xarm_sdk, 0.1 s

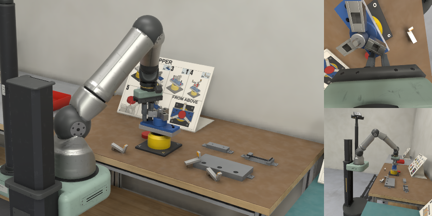R 550 63 964, 0 0 -100, -91 41 0, 15. Base. Camera -1106 -1050 1691, 80 50 -32, 55 -84 4
arm.set_servo_cartesian([549.8, 62.9, 963.9, 179.8, 0.0, -114.1])
arm.set_gripper_position(119)
base.move(0.0, 0.0, 0.0)

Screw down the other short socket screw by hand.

arm.set_servo_cartesian([549.7, 62.3, 963.9, 179.8, 0.0, -87.8])
base.move(0.0, 0.1, 0.0)
